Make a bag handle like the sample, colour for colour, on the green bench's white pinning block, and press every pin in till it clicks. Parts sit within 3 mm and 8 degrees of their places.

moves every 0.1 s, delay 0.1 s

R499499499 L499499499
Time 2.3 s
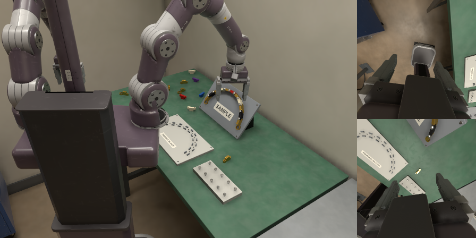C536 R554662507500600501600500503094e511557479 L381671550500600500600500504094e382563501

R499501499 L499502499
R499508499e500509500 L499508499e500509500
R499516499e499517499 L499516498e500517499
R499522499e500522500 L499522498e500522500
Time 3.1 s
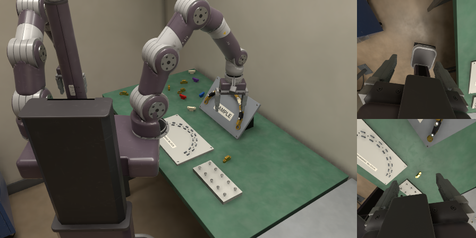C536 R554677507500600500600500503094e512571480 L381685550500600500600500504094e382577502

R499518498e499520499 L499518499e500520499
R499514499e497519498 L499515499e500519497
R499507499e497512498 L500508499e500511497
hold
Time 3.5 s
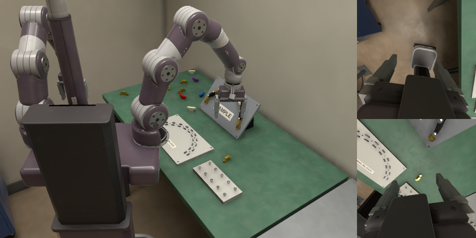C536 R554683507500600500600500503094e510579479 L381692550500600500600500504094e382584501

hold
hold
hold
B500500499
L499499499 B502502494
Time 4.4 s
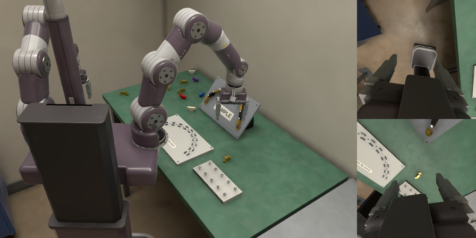C536 R555683502500600501600500498094e510578477 L385692555500600500600500499094e383584505

B516512451
B518513443
B520515437
B522516432
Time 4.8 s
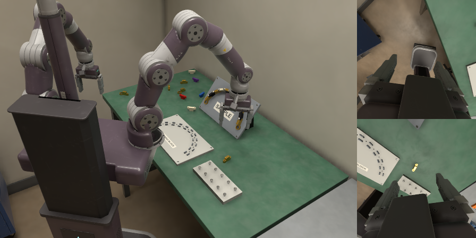C536 R558683489500600501598500482094e510578472 L399692568500600500598500483094e388584518

B524517427
B525517424
B526518421
B526519419
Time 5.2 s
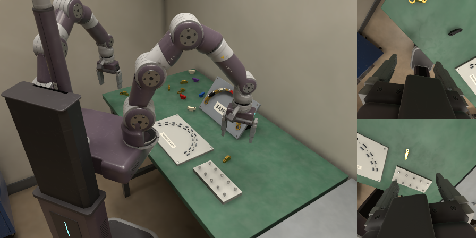C536 R557683468500600501590500457094e506578462 L424692584500600500591500458094e402584541

B526519420
B526518421
B525518422
B524517425
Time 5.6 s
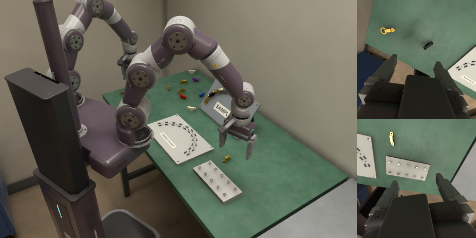C536 R552683450500600501579500439094e502578457 L447692593500600500580500440094e415584553

B523516430
B521515435
B519514441
B517513448
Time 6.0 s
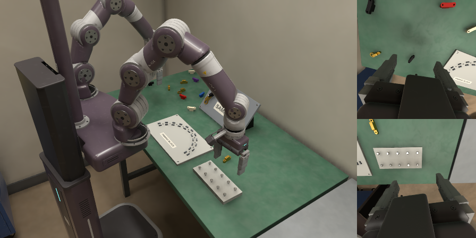C536 R545683434500600501565500424094e497578451 L471692596500600500565500424094e432584564

B514511455
B511508463
B509506472
B506505481
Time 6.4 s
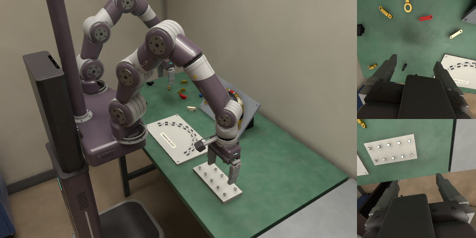C536 R538683426500600500554500416094e492578448 L486692595500600500555500417094e444584569

B503503491
hold
hold
hold
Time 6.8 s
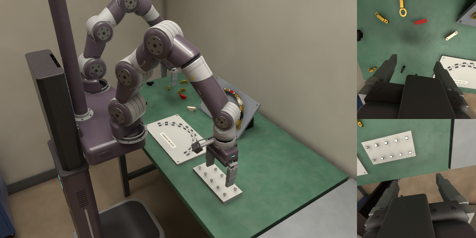C536 R537683424500600500552500415094e491578448 L489692595500600500553500415094e447584570

hold
hold
hold
hold
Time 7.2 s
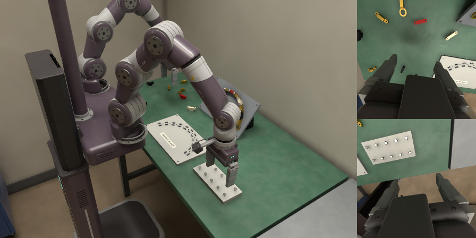C536 R537683424500600500552500415094e491578448 L489692595500600500553500415094e447584570

R501502508500500500460 L489499502
R504507519500499500460 L477499505500499500500
R508513534500498500460 L460500510500497500500
R511518546500497499473 L445500514500496500500
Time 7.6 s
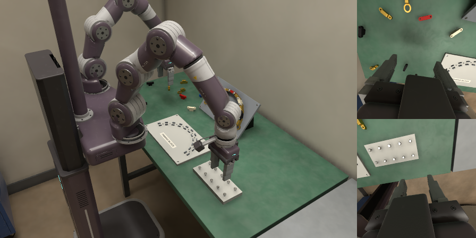C536 R539685430500600500553500415041e493579449 L482692597500600500554500416094e445583570

R513521554500496499500 L437500516500495500500
R514522556501496499500 L434500516500494500500
R514523557501496499500 L434500516500493501500
R515523557501496499500 L434499516500493501500
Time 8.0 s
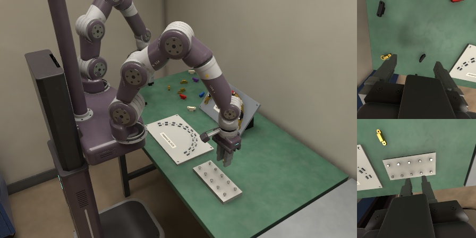C536 R545695453500600500557500418027e500583458 L455692603502600500561499421094e431578572

R515523557501496500500 L434500516500493501500
R515523555501496500500 L434500515500493502500
R513521547501496499500 L434500515500494502500
R509519537 L434499516501494502500
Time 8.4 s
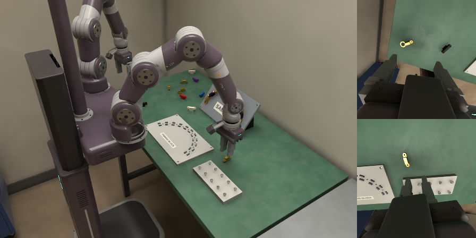C536 R552707480499600499563500422027e512593474 L424692611502600499569498428094e414576574

R505515524 L433499516501493502500
R503510513501499499500 L433499515500493502500
R502505505 L433500515500493502500
L433500515500493502500
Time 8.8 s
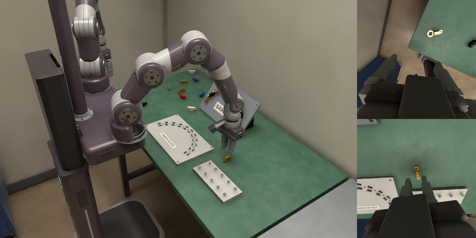C536 R553712487500600500564500423027e515597478 L395692618502600500576498436094e401577578

L433500516500494502500
L433499516500494502500
L434499516500493502500
L436499515501493502500
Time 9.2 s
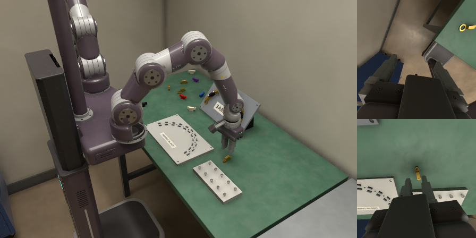C536 R553712487500600500564500423027e515597478 L370692623502600499582498442094e391581583

L442500513501495502500
L452499511500497502500
L467499508
L480499505501499502500
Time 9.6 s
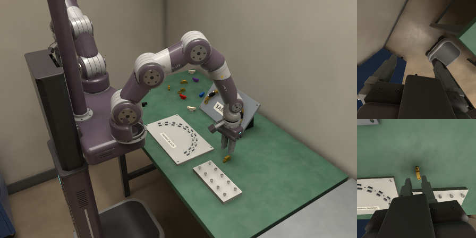C536 R553712487500600500564500423027e515597478 L346692629502600499585498448094e377589588

R500500499 L491499502
L497499500
hold
hold
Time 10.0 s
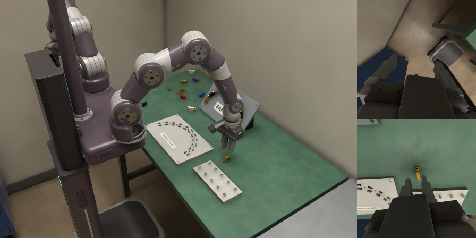C536 R553712487500600500564500423027e515597478 L343692630500600500585500448094e376589588

hold
hold
L500498499
R500499498
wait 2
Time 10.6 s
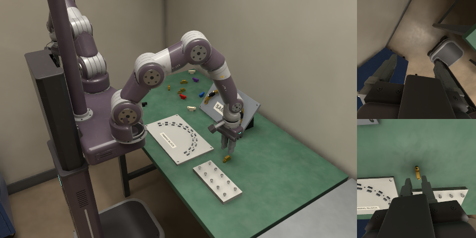C536 R553712487500600500564500423027e515597478 L344692630500600500585500448094e376589588

hold
R501514498500499500500
R502527497
R502527497501499500500
R501519498
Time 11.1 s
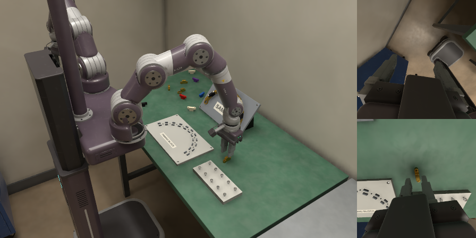C536 R554719486500600500564500423027e519603478 L343692630500600500585500448094e376589588

R501509499
hold
hold
R499500499500500500473
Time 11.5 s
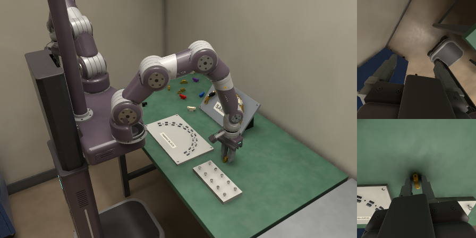C536 R554723486500600501565500424027e521605478 L344692630500600500585500448094e376589588

hold
hold
hold
R500498499
R500490499
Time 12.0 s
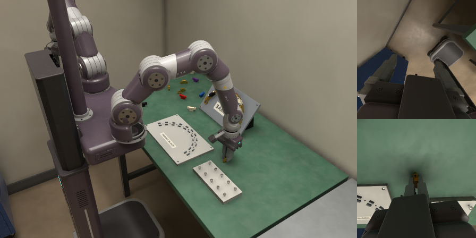C536 R554723486500600501565500424011e521605478 L344692630500600500585500448094e376589588

R498479501500498500500
R489469506500492500500
R478464513500485500500
R463473523500479500500
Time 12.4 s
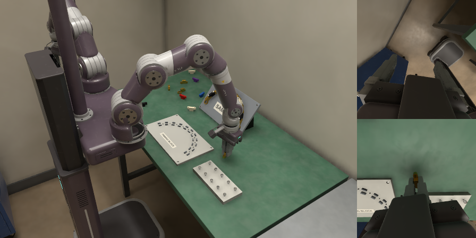C536 R551713488501600501571500430011e512594479 L344692630500600500585500448094e376589588

R451486532500475501500
R447496535500474501500
R449502533500476501500
R459509525501482502500
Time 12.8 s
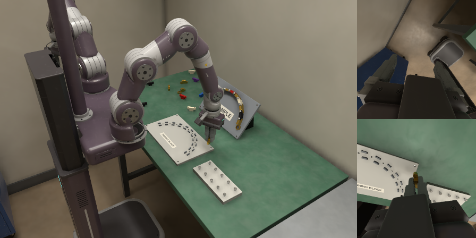C536 R530707502502600500591498459011e500588489 L343692630500600500585500448094e376589588

R472515517501488502500
R486516509501493501500
R495514503
R499508500
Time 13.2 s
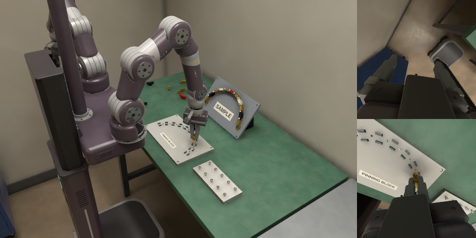C536 R520713508500600500597500474011e499590494 L343692630500600500585500448094e376589588

hold
R500500499
hold
R500500499
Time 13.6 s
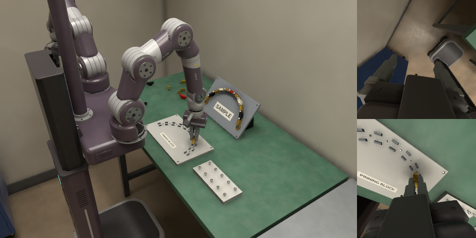C536 R519715508500600500597500475011e500592494 L343692630500600500585500448094e376589588

R500502497
R501503496
R501504497
R501505498
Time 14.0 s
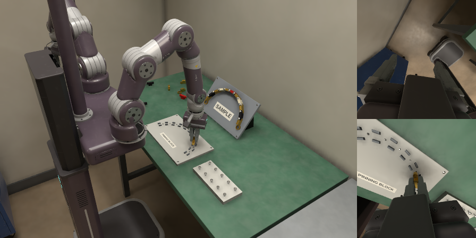C536 R519716507500600500597500475011e501593494 L343692630500600500585500448094e376589588

R501505498
R500505498
R500505498
R500505499
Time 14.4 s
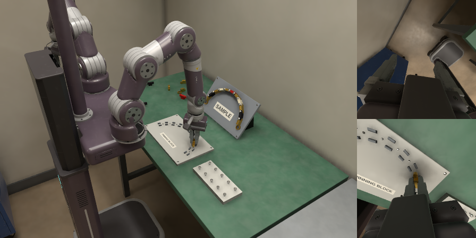C536 R520719507500600500597500475011e503595495 L343692630500600500585500448094e376589588

R500504499
R500503499
hold
hold
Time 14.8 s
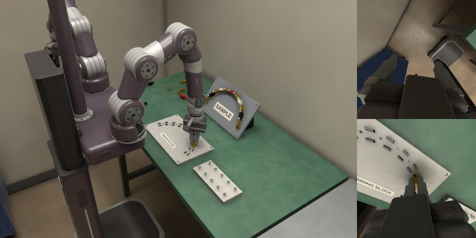C536 R520720507500600500597500475011e504596496 L343692630500600500585500448094e376589588

R501500499
hold
hold
R500500499
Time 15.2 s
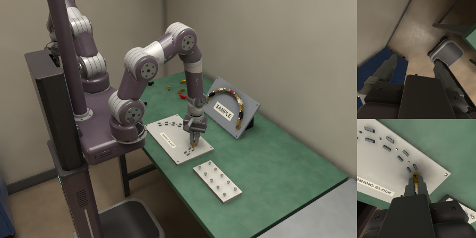C536 R520720507500600500597500475011e504596495 L343692630500600500585500448094e376589588

R500500499500500500515 L500499499500500500460
L500499499500500500460
L500499499500500500460
L501499499500500500472
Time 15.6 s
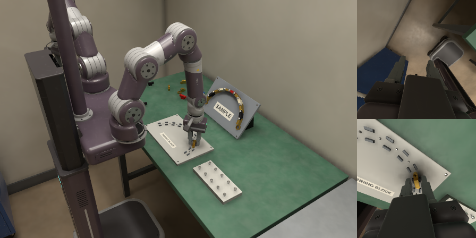C536 R520720507500600500597500475026e504596496 L343692630500600500585500448033e376589588

hold
hold
hold
R500494499 L505500498
R500485499 L514501498
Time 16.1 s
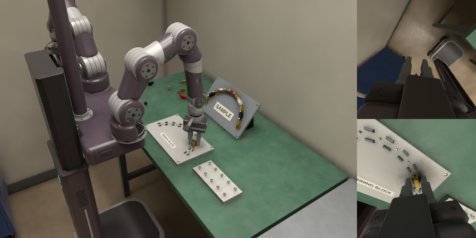C536 R520720507500600500597500475026e504596496 L344692630500600500585500448026e376589588

R502475490500502500500 L529502499500501500500
R505468477500505500500 L545504498500502500500
R508472460500509500500 L556505497500502500500
R511483444500512500500 L561505497500503500500
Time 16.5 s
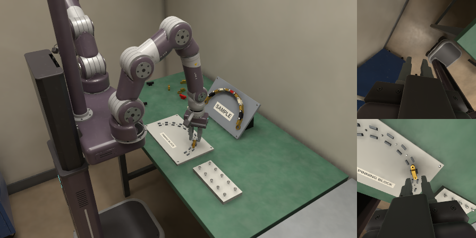C536 R521710503501600501596500471026e499588489 L356694630500600500585500447026e382586588

R513492436499513501500 L563505498500504499500
R514496434499514501500 L563506498500504499500
R513497433499514500500 L563507498500504499500
R513497433498513500500 L563507498500504499500
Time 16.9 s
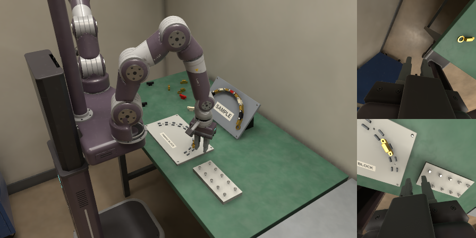C536 R527705477500600502588501453026e499584472 L383697629499600500582500443026e396584589

R513497433498514500500 L563506498500504499500
R513497433498514500500 L563506498501504498500
R511498438498512500500 L563506498501503498500
R509498447499510500500 L562507498500503499500
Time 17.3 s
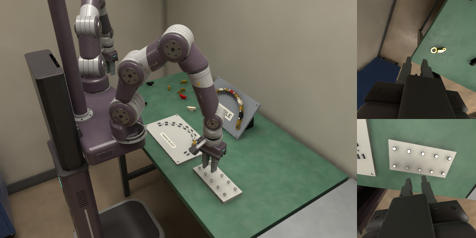C536 R534703445500600502576501435026e501586452 L414700628499600500578501437026e413585590

R508498460499507500500 L562507499500504499500
R505499474 L563507499500504498500
R502499486498501500500 L563507499500504498500
L563507499500504498500
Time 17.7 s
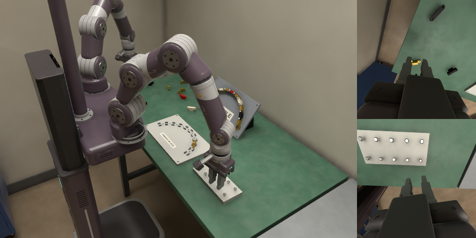C536 R537703430500600501570501429026e502588445 L441703628499600500574501433026e429589592

L563506499500504498500
L562506499500503498500
L562506499500504499500
L563506499500504499500
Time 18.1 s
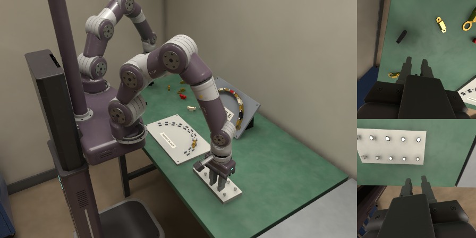C536 R537703429500600500570500428026e501588445 L469706628499600500571500429026e444596592

L562507499500504498500
L561507498500503498500
L554509499500503499500
L545512499
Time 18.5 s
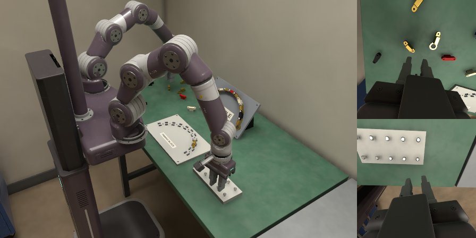C536 R537703429500600500570500428026e501587445 L496710627499600499567500426026e459608592

L530513500501501498500
L515512500
L505508500
L501503500
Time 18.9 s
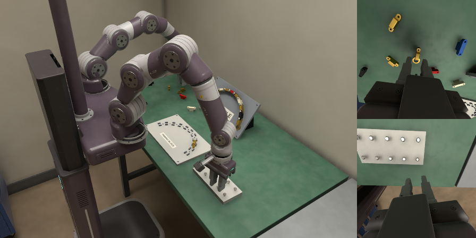C536 R537703429500600500570500428026e501587445 L507716627500600500566500425026e464616592

hold
hold
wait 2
L498499501
R498498501
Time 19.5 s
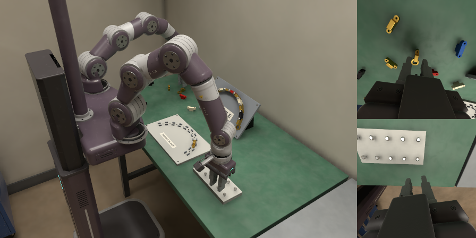C536 R537703429500600500570500428026e501587445 L507716627500600500566500425026e464616592

L498499501
hold
hold
L499501500
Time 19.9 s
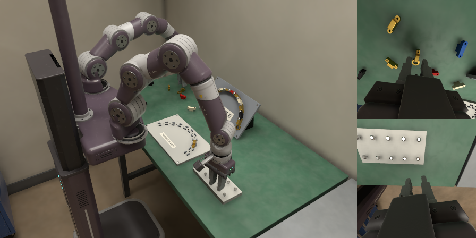C536 R537703430500600500570500428026e501587445 L507716627500600500566500425026e464616592

L499510499
L500518498
L500518498
L499513499
